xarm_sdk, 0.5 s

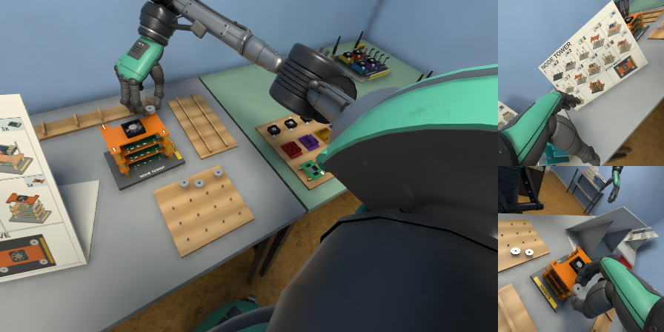R 567 -242 123, -1 3 -100, -17 98 3, 27, tips 15 26 124, 24 67 125, 6 68 125, -10 40 65, -21 39 59. L 383 371 213, 0 0 -100, -88 48 0, 96, tips 15 12 123, 21 -106 124, 4 -106 125, -13 -107 122, -28 -104 102. Base. Head -46 46. Camera 112 -58 483, 38 -50 -78, -71 -70 9
right.set_servo_cartesian([566.9, -242.3, 122.7, 178.5, -0.1, -170.0])
right.set_gripper_position(238)
right.move_thumb(14.8, 25.8, 124.0)
right.move_index(23.6, 67.5, 124.9)
right.move_middle(6.3, 68.0, 125.1)
right.move_ring(-10.0, 40.5, 65.4)
right.move_little(-21.1, 39.2, 59.4)
left.set_servo_cartesian([383.4, 371.4, 213.2, 179.8, 0.0, -118.4])
left.set_gripper_position(850)
left.move_thumb(15.1, 12.0, 123.1)
left.move_index(21.1, -105.7, 124.2)
left.move_middle(4.0, -106.2, 125.3)
left.move_ring(-12.5, -106.9, 121.5)
left.move_little(-28.1, -104.4, 102.2)
base.move(0.0, 0.0, 0.0)
head.move(-45.8, 46.1)

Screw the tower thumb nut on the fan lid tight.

right.set_servo_cartesian([566.6, -241.1, 120.4, 178.6, -0.1, -151.1])
right.move_thumb(15.1, 25.8, 123.9)
right.move_index(23.6, 67.1, 124.9)
right.move_middle(6.2, 68.0, 125.0)
right.move_ring(-10.1, 40.6, 65.2)
right.move_little(-20.8, 39.3, 59.6)
left.set_servo_cartesian([382.9, 371.6, 213.4, 179.8, 0.0, -118.4])
